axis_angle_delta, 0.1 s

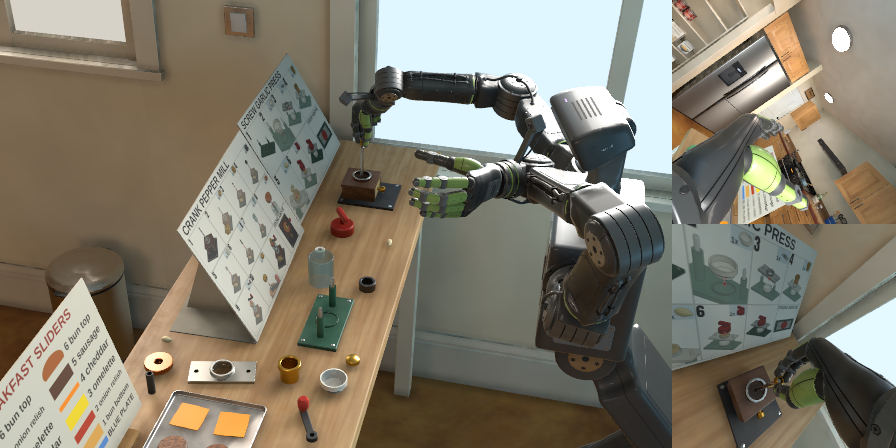R 572 -487 161, 0 1 -100, 59 -81 -1, 7, tips 15 36 124, 24 58 125, 6 57 125, -10 43 56, -22 42 52. L 321 251 536, 98 12 17, 13 -99 -9, 96, tips 15 12 123, 21 -106 124, 4 -106 125, -13 -107 122, -28 -104 102. Base. Camera 147 1515 1291, 20 -80 -56, -97 -24 1

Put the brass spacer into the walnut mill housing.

right position: 0.0 0.0 -0.4; gripper: 0.0; thumb: 0.0 0.7 -0.2; index: -0.1 -0.4 -0.1; middle: 0.0 -0.3 -0.1; ring: 0.0 0.0 0.0; little: 0.1 -0.1 0.1
left position: 0.0 0.0 0.0; rotation: -0.43 -0.90 -0.02 0.1
base: 0.0 0.0 0.0
